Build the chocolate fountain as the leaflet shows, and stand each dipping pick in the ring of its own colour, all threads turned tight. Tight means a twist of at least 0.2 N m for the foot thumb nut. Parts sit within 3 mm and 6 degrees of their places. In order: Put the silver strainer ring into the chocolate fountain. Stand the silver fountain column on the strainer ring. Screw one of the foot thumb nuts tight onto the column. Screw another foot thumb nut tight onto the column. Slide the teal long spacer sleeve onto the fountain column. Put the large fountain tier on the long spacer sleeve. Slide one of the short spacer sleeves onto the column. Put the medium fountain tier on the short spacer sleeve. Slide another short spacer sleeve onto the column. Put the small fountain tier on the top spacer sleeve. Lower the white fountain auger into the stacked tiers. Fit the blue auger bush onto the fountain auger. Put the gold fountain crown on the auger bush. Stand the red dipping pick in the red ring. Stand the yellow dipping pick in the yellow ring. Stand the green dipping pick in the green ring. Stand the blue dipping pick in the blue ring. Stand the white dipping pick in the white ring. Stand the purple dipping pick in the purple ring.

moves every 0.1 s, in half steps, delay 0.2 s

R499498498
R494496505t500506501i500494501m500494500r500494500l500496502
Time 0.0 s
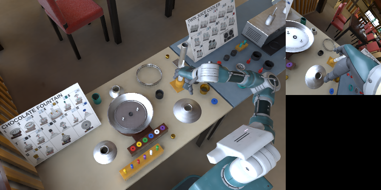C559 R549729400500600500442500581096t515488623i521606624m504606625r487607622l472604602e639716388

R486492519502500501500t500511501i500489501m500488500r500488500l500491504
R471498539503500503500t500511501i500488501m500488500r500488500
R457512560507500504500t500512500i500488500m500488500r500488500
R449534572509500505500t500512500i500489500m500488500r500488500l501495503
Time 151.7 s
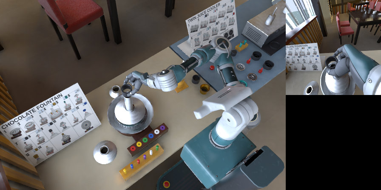C559 R482719388434571475465500594030t516515624i515575625m507545563r489542556l478541551e588698426

hold
R499500498
hold
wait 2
R499500498
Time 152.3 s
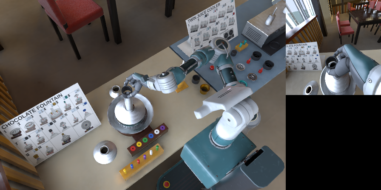C559 R482720388434571475465500594030t516515624i515575625m507545563r489542556l478541551e587699426

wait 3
R500506500
R499514504
R499520502498500499500
R498520499
R499518496500500500500
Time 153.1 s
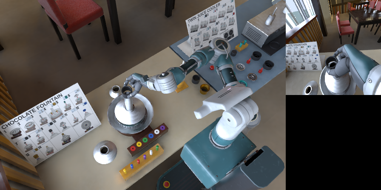C559 R482722389434571475465500594030t516515624i515575625m507545563r489542556l478541551e588701426

R499514496
hold
hold
hold
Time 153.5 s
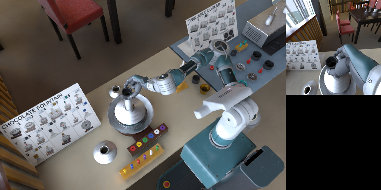C559 R482726389434571475465500594030t516515624i515575625m507545563r489542556l478541551e588703426

R499514498
R499530498t500518497e504512501
R499550498
R501558496
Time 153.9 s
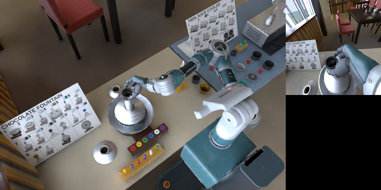C559 R482728388434571475465500594030t516515624i515575625m507545563r489542556l478541551e588704426

R501566496
R501566496
R501568496e505542497
R501566496e505534497
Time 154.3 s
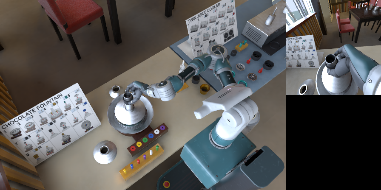C559 R482742389434571475465500594029t515515624i515575625m507545563r489542556l478541551e589713426

R499558498
R499546498
R499530496
R501520496
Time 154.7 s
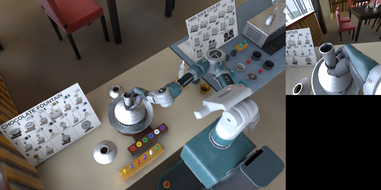C559 R482753389434571475465500594029t515515624i515575625m507545563r489542556l478541551e589718425

R501510498
hold
hold
R499500498500500500500
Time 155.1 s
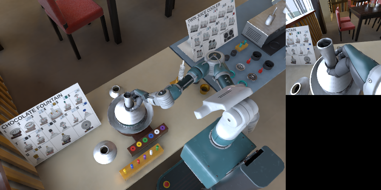C559 R482756389434571475465500594029t516515624i515575625m507545563r489542556l478541551e589722425

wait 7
Rt500517497i502483497
Rt500508499i501492499
Rt500499500i500501500
hold
Rt500499500i500502500
Rt500498500i500502500
Rt500497500i500503500
Rt500492500i500509500m500499505r500498503l501498502
Rt499495500m500499506r500498506l501498505
Rm500500507r501498506l501498505
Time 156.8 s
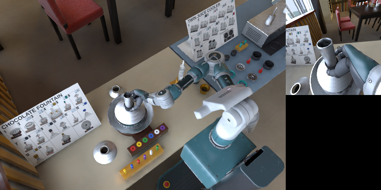C559 R482756389434571475465500594036t516511624i515579625m507545563r489542556l478541551e589722425

Rm500500506r500500503
R508494500m500500505r500500502l500500502
R519488506r500500502l500500502
R536478511m500500502
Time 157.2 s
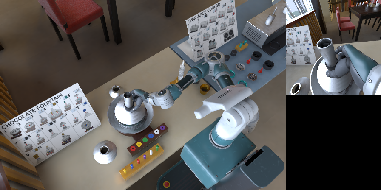C559 R482756389434571475465500594043t515507624i515586625m507544571r490540562l479539556e590722425

R549468517i500501500r500500502l500500502
R555458519t500498500i500502500r500500502e567468508
R551450518r500500502e561460504
R544436513e554452502
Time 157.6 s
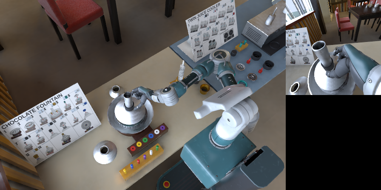C559 R488752391434570475465500594043t515507624i515586625m507544574r490540564l478539558e597719426

R537420509e546448499
R529406501
R522400490
R505412476e492442498
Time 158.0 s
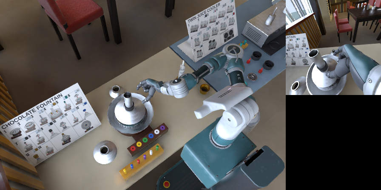C559 R499737395433570475465500594046t515505624i515588625m507544574r490540566l478539559e610707427

R485430460
R459458442
R439484427
R428508422e377484485
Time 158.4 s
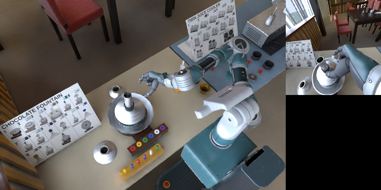C559 R499720389434570475465500594046t515505624i515588625m507544574r490540566l478539559e602697427

R424524420e379494480
R427536425500500500500e383506471
R426546427e389518466
R427552430e395526460
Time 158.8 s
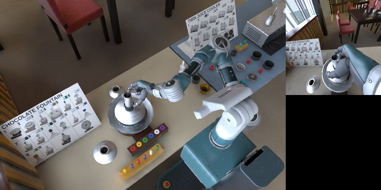C559 R486721376434571475465500593046t515505624i515588625m507544574r490540566l478539559e582695424

R431556431e406532459
R434562434e412538452
R435566438e421540451
R436572441e427550451
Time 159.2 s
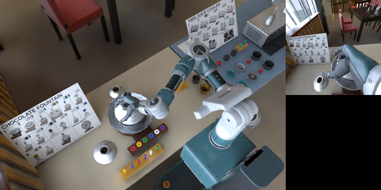C559 R471732362434571475465501593046t515505624i515588625m507544574r490540566l478539559e560699416

R440576444e440586448
R447582448e456620447
R451588454e471636443
R458594458e488638442
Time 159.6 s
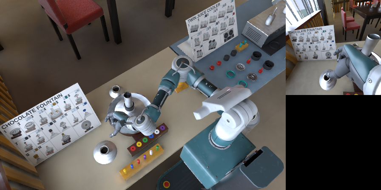C559 R458746350434571475465501594046t515505624i515588625m507544574r490540566l478539559e545711406

R465598464e504634440
R475598473e519622445
R484592483e528606450
R492576491e528576464
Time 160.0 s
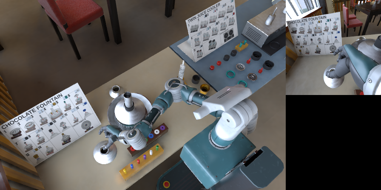C559 R448768341434571475465501594046t515505624i515588625m507544574r490540566l478539559e542744390

R499556498499500502500e523552478
R500532500e516530488
Re510516495
R502502499
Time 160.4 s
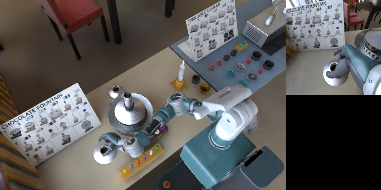C559 R446782339434571474465501594046t515505624i515588625m507544574r490540566l478539559e546756384

hold
hold
hold
hold
